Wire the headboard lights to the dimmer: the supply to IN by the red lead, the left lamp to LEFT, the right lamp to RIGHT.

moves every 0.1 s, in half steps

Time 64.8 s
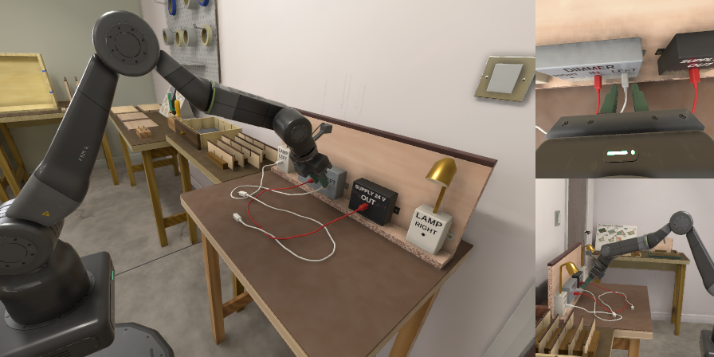C526 R544586422546581535560500420025e436496380

R465476489498480501500
R461478494498468501500
R457480496498464501500
R457482499499462503500
R453486501499462503500
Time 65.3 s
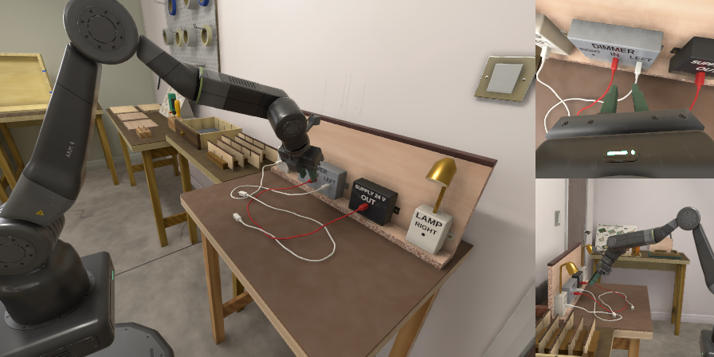C526 R533581420534583545580500440025e431492375

R452488502500462500500
R449490506500462500500
R448492507498462501500
R448496507498462501500
R447498510498464501500
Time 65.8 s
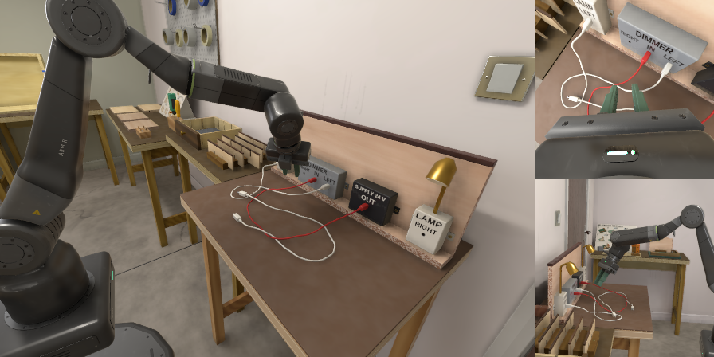C526 R520579422516583553596500472025e428490372

R447500510498464501500
R445502511498462501500
R447504513498462501500
R449506514497462499500
R449508514497462499500
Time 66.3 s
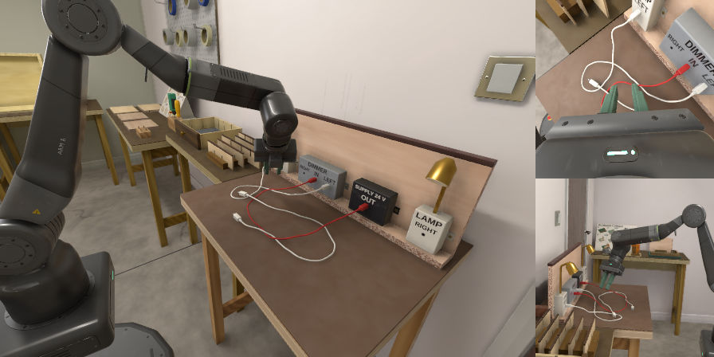C526 R505580426496584554600500507025e426489373

R451510512500462500500
R453514511500462500500
R455516512498464501500
R458516513497464499500
R462518510499462498500
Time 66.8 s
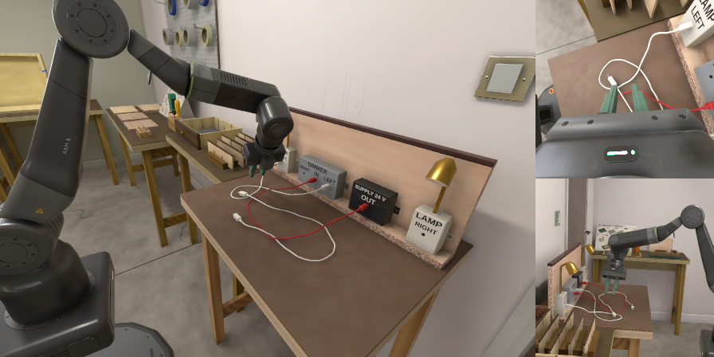C526 R493584429478585548591500542025e427490377

R466522510500462500500
R469526508498464501500
R474524507497464499500
R477524508499462498500
R482522505499464498500
